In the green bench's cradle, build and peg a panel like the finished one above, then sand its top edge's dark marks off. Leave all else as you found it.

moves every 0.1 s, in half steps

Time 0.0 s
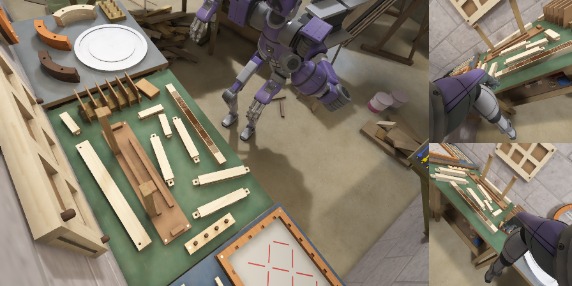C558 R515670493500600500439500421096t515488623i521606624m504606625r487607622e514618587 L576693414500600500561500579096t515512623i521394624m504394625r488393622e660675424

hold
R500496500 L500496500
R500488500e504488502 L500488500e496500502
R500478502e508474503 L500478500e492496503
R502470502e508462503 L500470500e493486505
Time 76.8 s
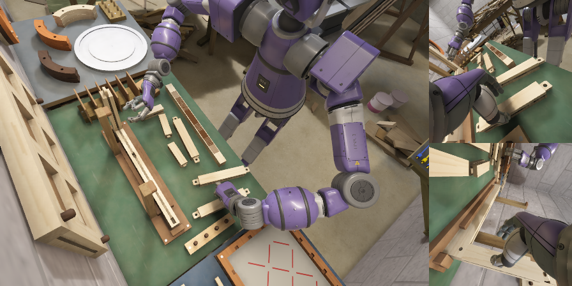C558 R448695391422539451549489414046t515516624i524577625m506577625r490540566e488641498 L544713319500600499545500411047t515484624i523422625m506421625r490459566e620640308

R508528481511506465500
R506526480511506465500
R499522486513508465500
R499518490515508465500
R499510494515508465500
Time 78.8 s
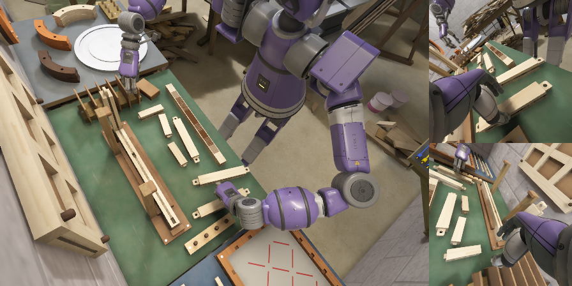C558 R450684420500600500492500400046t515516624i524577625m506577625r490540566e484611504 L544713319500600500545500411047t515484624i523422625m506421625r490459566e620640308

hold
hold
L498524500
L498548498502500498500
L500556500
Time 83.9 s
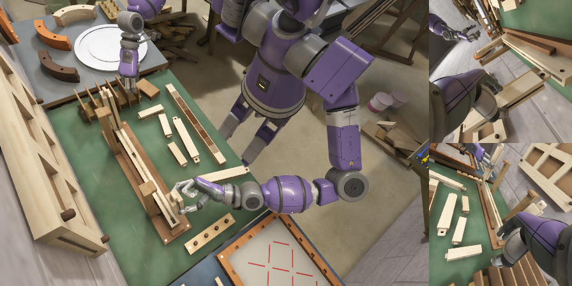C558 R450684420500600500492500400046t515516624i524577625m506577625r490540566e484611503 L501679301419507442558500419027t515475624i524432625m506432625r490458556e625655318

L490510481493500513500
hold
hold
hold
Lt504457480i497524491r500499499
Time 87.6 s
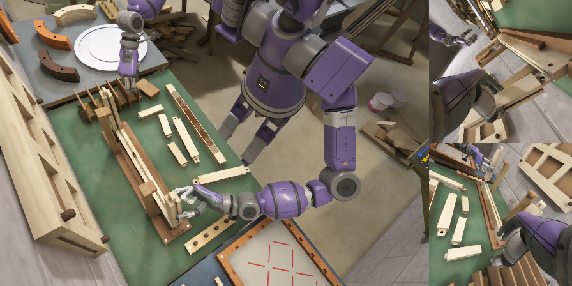C558 R450684420500600500492500400046t515516624i524577625m506577625r490540566e484611504 L501683298417499444556498417026t508473623i525432625m506431625r490457555e623657319

hold
hold
hold
L500504500
hold
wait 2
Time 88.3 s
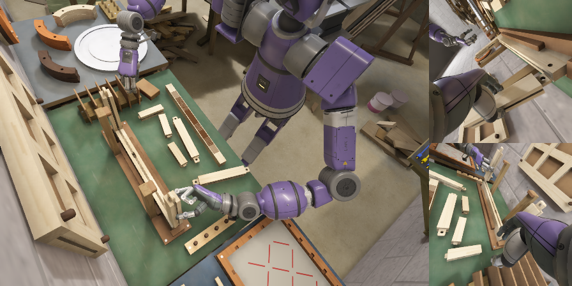C558 R450684420500600500492500400046t515516624i524577625m506577625r490540566e484611503 L500683298417499444556498417026t508473623i525432625m506431625r490457555e623657319

L500502500504502504500
L500504500509504509500
L498504498511504509500
L498504498509504509500
hold
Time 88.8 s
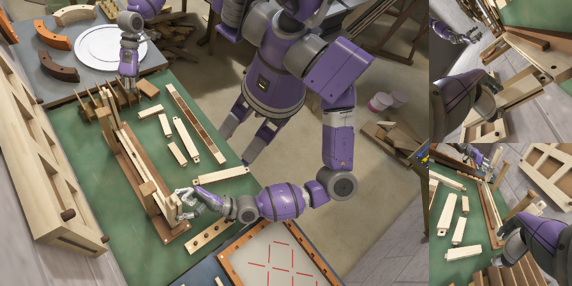C558 R450684420500600500492500400046t515516624i524577625m506577625r490540566e484611503 L500684298415498447553507416026t508473623i525432625m506431625r490457555e621658320

hold
L500500500500500500500t510459481
hold
hold
L500508500
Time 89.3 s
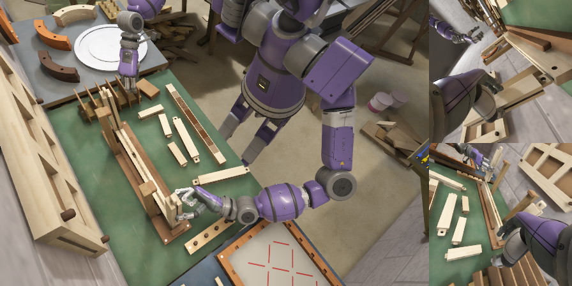C558 R450684420500600500492500400046t515516624i524577625m506577625r490540566e484611503 L500684298415497447553508415026t507473623i525432625m506430625r490457555e621659320

L500512500500502502500
L500516500
L500518500
hold
hold
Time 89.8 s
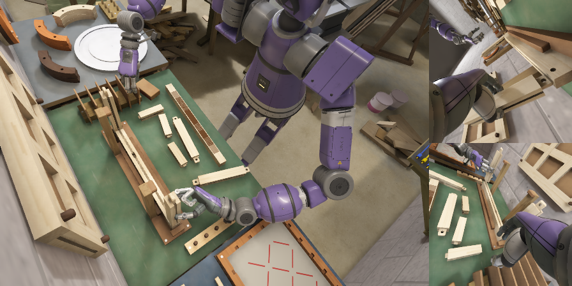C558 R450684420500600500492500400046t515516624i524577625m506577625r490540566e484611503 L500685299415495448551509415026t504472622i525433625m506430626r490457555e619660321

hold
L502510496502498496500
L502504496504498498500
L502500498
L502496500502500500500
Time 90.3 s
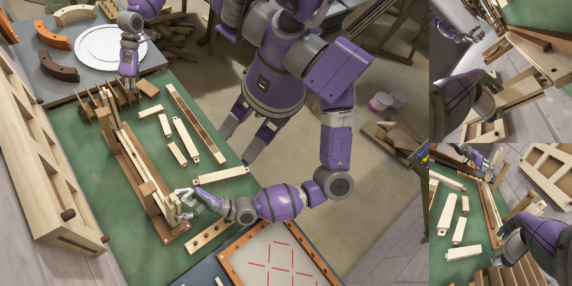C558 R450684420500600500492500400046t515516624i524577625m506577625r490540566e484611503 L500685298415497448552511415026t505472622i525433625m506430626r490457555e620660321

Lt514459481i496521492m499524489
hold
hold
hold
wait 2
L500500498
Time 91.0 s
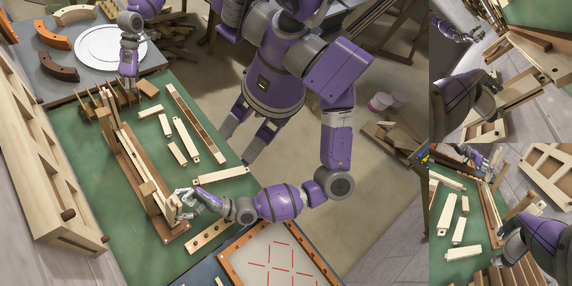C558 R450684420500600500492500400046t515516624i524577625m506577625r490540566e484611503 L500685298415497448552511415026t507473623i525432625m505430626r490457555e620660321

L502502498498500500500
L502504498
L500506498
L500504500
hold
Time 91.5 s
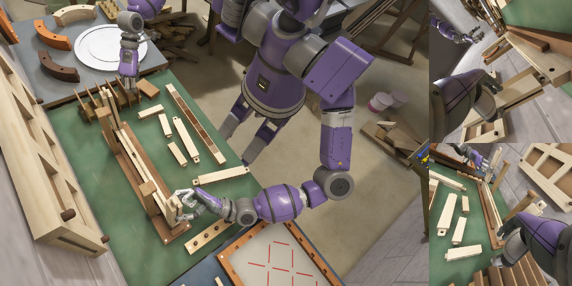C558 R450684420500600500492500400046t515516624i524577625m506577625r490540566e484611503 L500686298415496448552511415026t507473623i525432625m505430626r490457555e620660321

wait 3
L500504500
L500508500
L500512500
L500514500
hold
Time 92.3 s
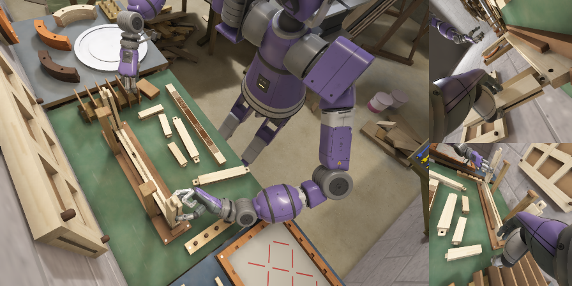C558 R450684420500600500492500400046t515516624i524577625m506577625r490540566e484611503 L500686298415495448551511415026t506472622i524432625m504430626r490457555e619660321

L502512500
hold
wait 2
L502516498
L502520498
L502524498
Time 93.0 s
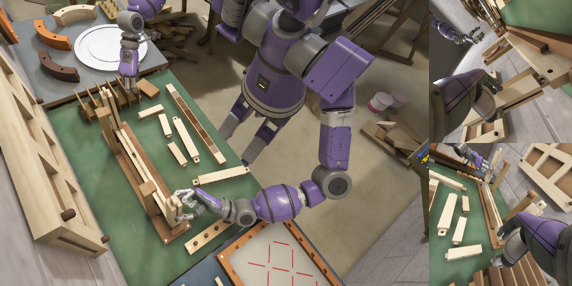C558 R450684420500600500492500400046t515516624i524577625m506577625r490540566e484611503 L500687298415495448551511415026t505472622i524433625m504430626r490457555e619661321

L502526498
hold
hold
hold
L504522498
L504530498
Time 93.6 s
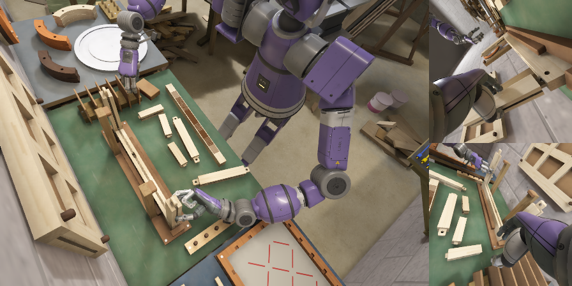C558 R450684420500600500492500400046t515516624i524577625m506577625r490540566e484611503 L500689298415495448551511415026t505472622i524433625m504430626r490457555e618661322

L504534498
L504534498500498496500
hold
L504520498
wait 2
L502512498
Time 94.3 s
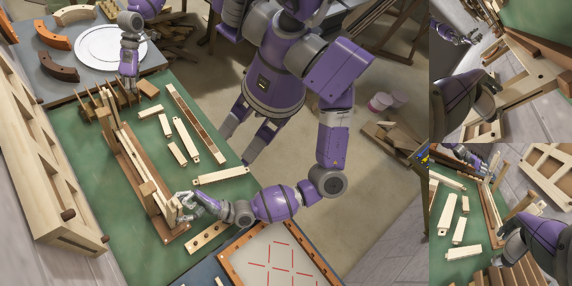C558 R450684420500600500492500400046t515516624i524577625m506577625r490540566e484611503 L500691298415495448551512415026t504472622i524433625m504430626r490457555e617663323

L500506498t512468488i498517495m501519493
L500504500t504488497i499506498m501507498
Lt499500500i500499500m499500500
Lt499501500i500499500m499499500
Lt500501500i500498500m499498500
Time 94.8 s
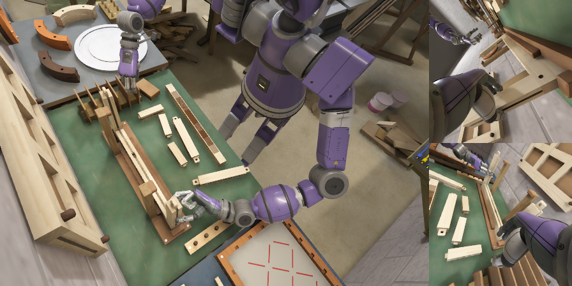C558 R450684420500600500492500400046t515516624i524577625m506577625r490540566e484611503 L500691298415496447552511415030t504475623i524431625m504429626r490457555e618662323

Lt501501500i500498500m500498500
Lt502506500i500495500m500495499r500501502
Lt507511501i500491500m502491499r500501505
Lt508509501i500493500m502493499r500501506
Lt507504501i499498500m502498500r500501505
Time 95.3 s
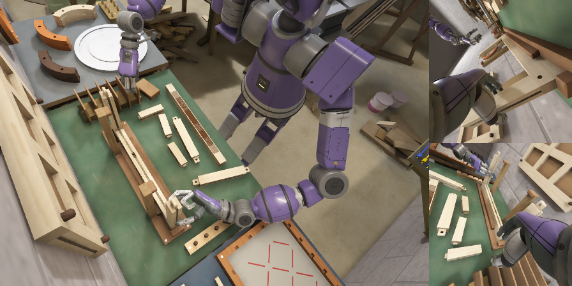C558 R450684420500600500492500400046t515516624i524577625m506577625r490540566e484611503 L500692298415496447552511415048t510484623i524422625m505420625r490458560e618662323

L504500502t505500501m501503500r500501505
L523502514r500501504e524494502
L544504526500500498500t502498500i500501500r500501504
L545506532503500490500t501496500i500502500r500501502
L535510531506498480500t501490499i500505499m500503499r500500499
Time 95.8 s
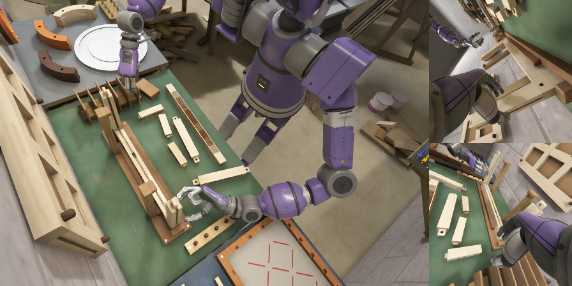C558 R450684420500600500492500400046t515516624i524577625m506577625r490540566e484611503 L507692303415499447553510415045t515483624i523424625m506423625r490460566e625661324

L519516530507496472500t500497500i500501500m500502500r500501500
L509522529507496467500t500502500i500499500m501500500
L503522530507496465500m500499501r500500501
L503522530507496465500
L505522535507496465500
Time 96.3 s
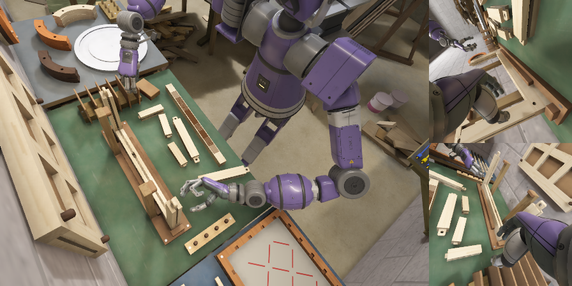C558 R450684420500600500492500400046t515516624i524577625m506577625r490540566e484611503 L510699311421527445557499418043t515482624i523424625m506424625r490460566e630655321

L507522537509496465500
L510520541511498467500
L516520548513498465500
L523518556515500465500
L528514561517502467500
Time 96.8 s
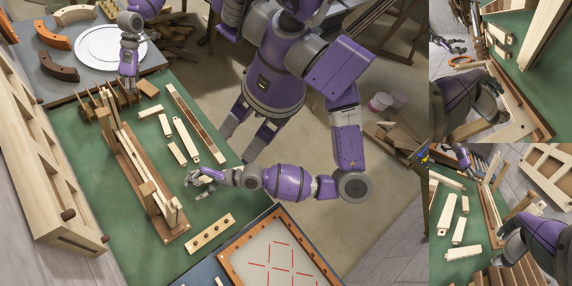C558 R450684420500600500492500400046t515516624i524577625m506577625r490540566e484611503 L515705323436556448557489419043t515482624i523424625m506424626r490460566e627650315

L536508564519504470500
L542506564521506472500
L545504560523508472500e501482490
L545502556523508472500e501482490
L544498548523508472500
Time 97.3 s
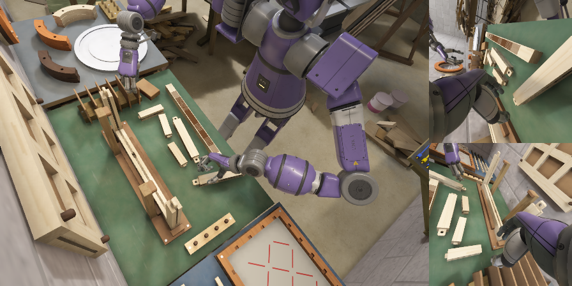C558 R450684420500600500492500400046t515516624i524577625m506577625r490540566e484610503 L527707341452580464549490414043t515482624i523424625m506424626r490460566e626645312

L543498538523508472500
L540500526523510472500
L535502515521510472500
L529502507519510470500
L526504500519510470500
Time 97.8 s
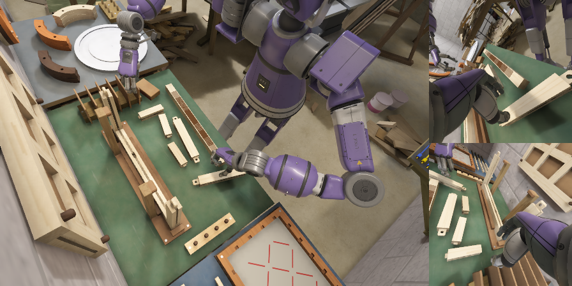C558 R450684420500600500492500400046t515516624i524577625m506577625r490540566e484610503 L538708348474595484540495408043t515482624i523424625m506424626r490460566e624639308

L522508496519510470500
L521512492517510469500
L517520492515508473500
L511526493510506477500
L504520496505504486500
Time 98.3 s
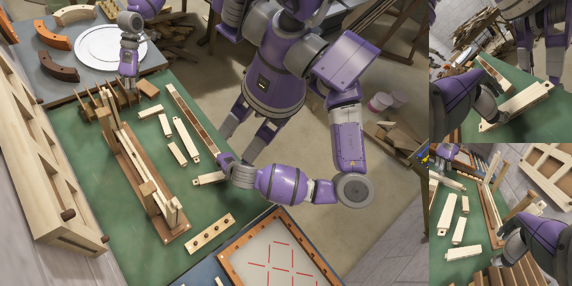C558 R450684420500600500492500400046t515516624i524577625m506577625r490540566e484610503 L544713347498600499531500405043t515482624i523424625m506424626r490460566e616640307

L500506498
hold
hold
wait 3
L500498500
hold
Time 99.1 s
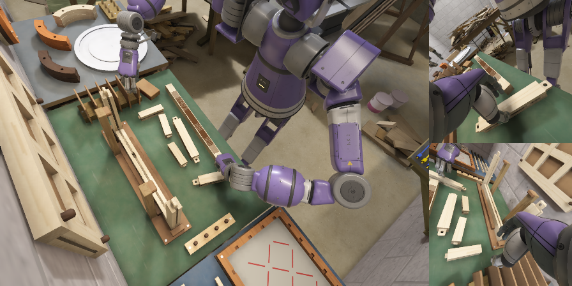C558 R450684420500600500492500400046t515516624i524577625m506577625r490540566e484610503 L544713347500600500531500405043t515482624i523424625m506424626r490460566e616640307

hold
hold
L500524500
L502548500
L502554500
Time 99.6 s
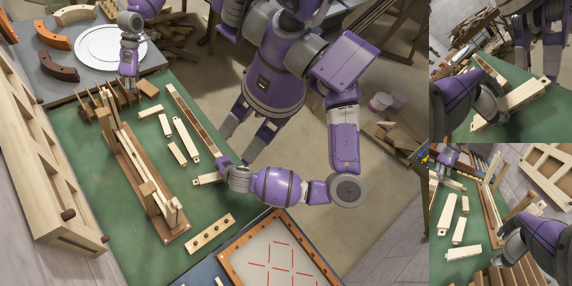C558 R450684420500600500492500400046t515516624i524577625m506577625r490540566e484610503 L544720347500600500531500405043t515482624i523424625m506424626r490460566e615643308

L500546500
L500526500500500500500
L500510500
hold
Lt500497500i500502500m500503499
Lt500495500i500504500m500506499
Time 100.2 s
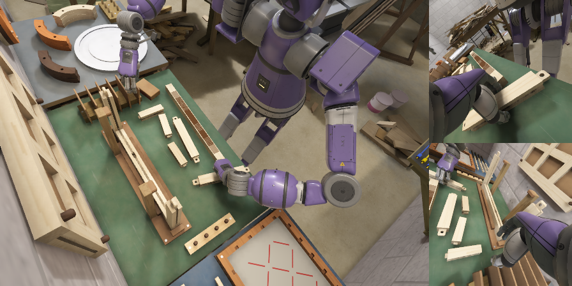C558 R450684420500600500492500400046t515516624i524577625m506577625r490540566e484610503 L544725347500600500531500405043t515482624i523425625m506424625r490460566e614646310

Li500504500m500505500
Lt500496500i500504500m500504500
Lt500497500i500504500m500499500
Lt500497500i500504500
Lt500501500i500499500m501500500
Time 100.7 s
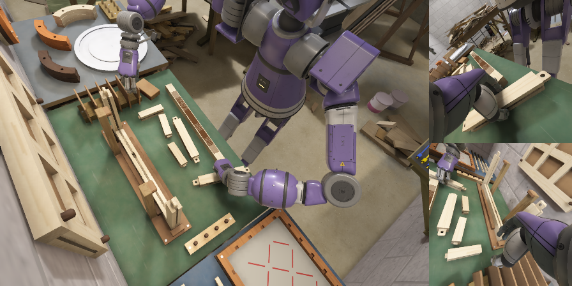C558 R450684420500600500492500400046t515516624i524577625m506577625r490540566e484610503 L544725347500600500531500405033t515477624i524430625m506428625r490460566e614646310

Lt501484496i499507498m500509498r500500499
Lt503467488i498516495m500517494r500500497
Lt505456480i498523493m499522491
Li498523493r500500497
Li497524492m499522490r500500497
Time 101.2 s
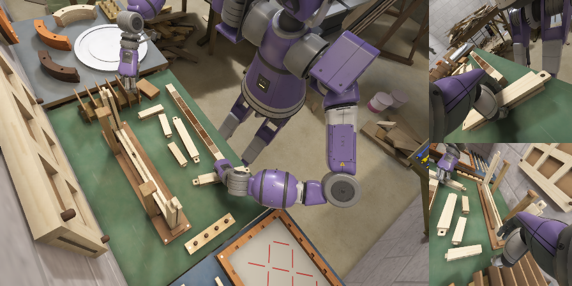C558 R450684420500600500492500400046t515516624i524577625m506577625r490540566e484610503 L544725347500600500531500405027t515473623i524431625m507431625r490460562e614646310

Li497523492
Lr500500497
Lr500499497
L500496500
L498472500500500502500r500499497e505482490
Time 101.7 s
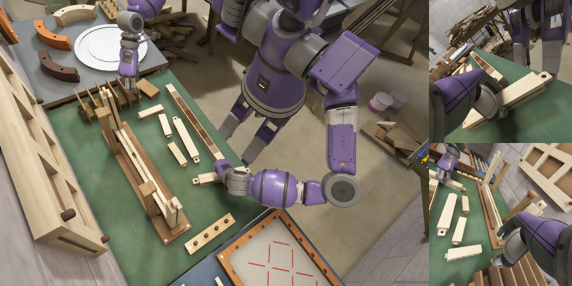C558 R450684420500600500492500400046t515516624i524577625m506577625r490540566e484610503 L544724347500600500531500405027t515473624i524431625m508431625r490459558e614646310

L494446499497498506500e513470485
L484438499490498517500e523470488
L472440499483496529500t506459480r500499499e525474492
L458446498481496534500
L452456496481496532500
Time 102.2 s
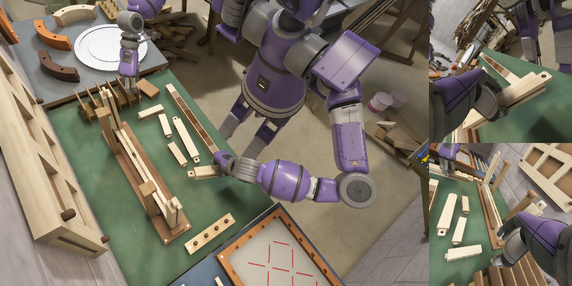C558 R450684420500600500492500400046t515516624i524577625m506577625r490540566e484611503 L536708346479597487534495406027t515473623i524431625m508431625r490457556e619639307

L446458495481496532500
L444462493481496534500
L442462493481496534500
L438462492481494534500
L437464490483494535500
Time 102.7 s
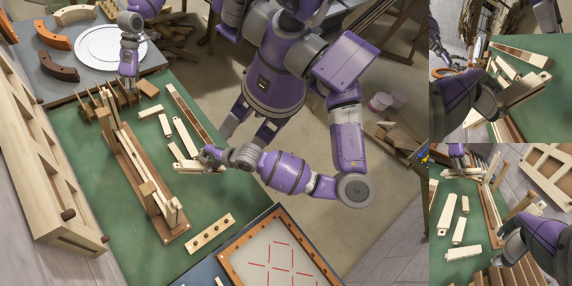C558 R450684420500600500492500400046t515516624i524577625m506577625r490540566e484611503 L519697343452582469541490409027t515473624i524431625m508431625r490457556e618640307

L433464488483494535500
L433466484481492534500
L435468482483492535500
L437470482483494535500
L440472480483494535500
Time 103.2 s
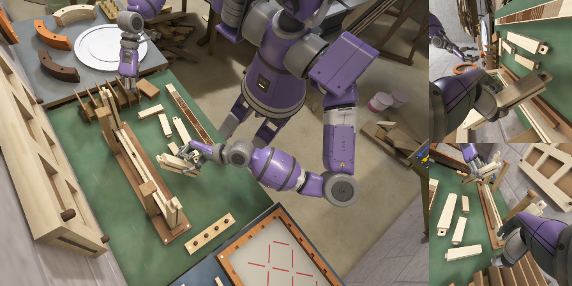C558 R450684420500600500492500400046t515516624i524577625m506577625r490540566e484611503 L501687338431557454550490414027t515473624i524431625m508431625r490457556e613648311

L442474478483494537500t507459480m497523490
L446476481484496537500
L450478481485496535500
L452482479485496535500
L452486479484496537500
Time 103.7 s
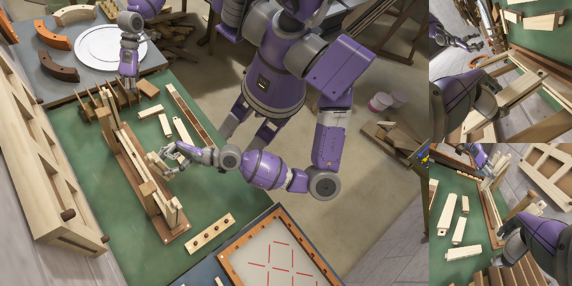C558 R450684420500600500492500400046t515516624i524577625m506577625r490540566e484611503 L486680332420525445555496417027t518474624i524431625m506432624r490457556e609660320

L456492480483496537500
L465502485485496533500t504458480m499521491
L475512490488496525500
L487514493493498515500
hold
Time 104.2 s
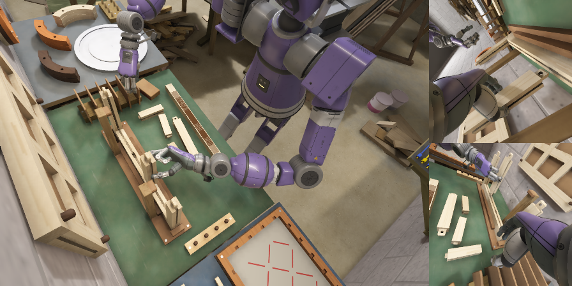C558 R450684420500600500492500400046t515516624i524577625m506577625r490540566e484611503 L478680328418500442558500418027t518474624i524431625m507432625r490457556e606673334

hold
L500500502500498500500t503458480
hold
hold
hold
hold
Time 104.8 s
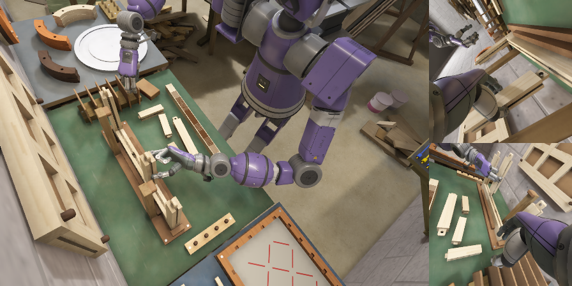C558 R450684420500600500492500400046t515516624i524577625m506577625r490540566e484611503 L478680328419500441559500419027t517473624i524431625m507432625r490457556e606674335

L500506500496504498500
L500510498492506497500
L500508498494504497500t503459480
hold
hold
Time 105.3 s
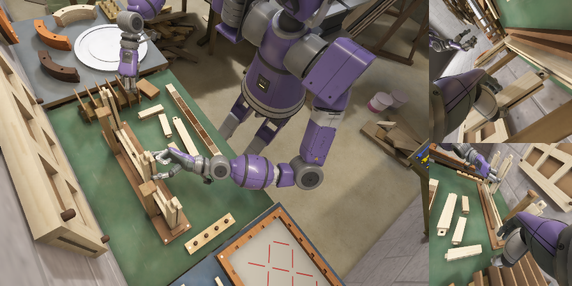C558 R450684420500600500492500400046t515516624i524577625m506577625r490540566e484611503 L478682328417499444556496417027t516473624i524431625m507431625r490457556e605672333

hold
hold
L502504498502500500500
L502510498504500502500
L502512500
L500510500
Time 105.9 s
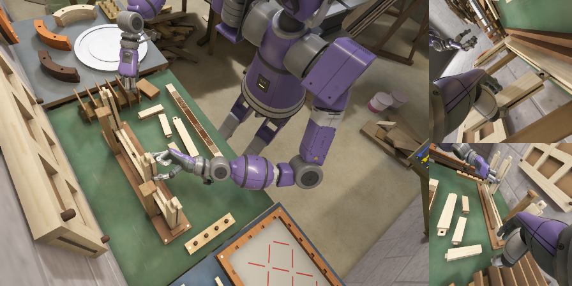C558 R450684420500600500492500400046t515516624i524577625m506577625r490540566e484611503 L479683328417500444556498417027t516473624i524431625m507431625r490457556e606673334

L500510500
L500512500
L500516500
L502520498
hold
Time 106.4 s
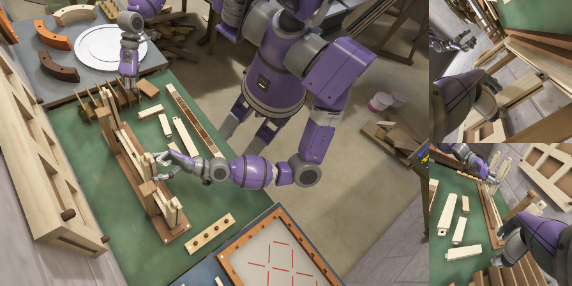C558 R450684420500600500492500400046t515516624i524577625m506577625r490540566e484610503 L479685328417499444556499417027t514473624i523431625m506431625r490457556e605674336

hold
hold
L502522498
L504532496
L504538496
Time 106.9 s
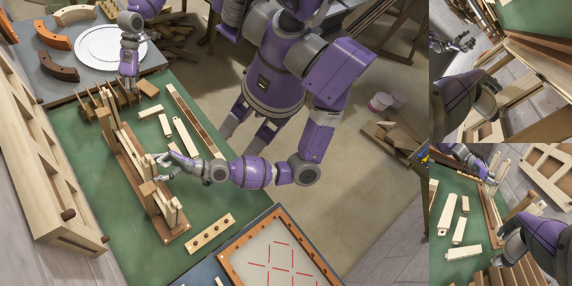C558 R450684420500600500492500400046t515516624i524577625m506577625r490540566e484611503 L479687328417498444556499417027t514473624i523431625m506431625r490457556e605675337

L504538496
hold
hold
L504520498
hold
R502502496500498500500t500499500i500501500m500501500
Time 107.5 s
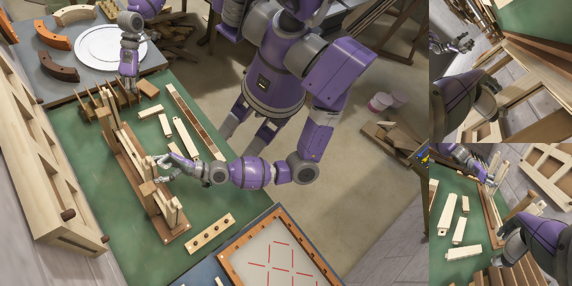C558 R450684420500600500493500400046t515516624i524577625m506577625r490540566e484611503 L479690328417498444556500417027t514473623i523431625m506431625r490457556e605676339

R516512481500486500500 L502510498
R531522467500472500500 L500502498t504468488i499518495m500517493
R540526458500464500500 L500502498500500496500t501489497i500506499m500506498
R545528454500462500500 Lt499500500i500499500m499500500
R546530454502462498500 Lt499501500i499499500m499499500
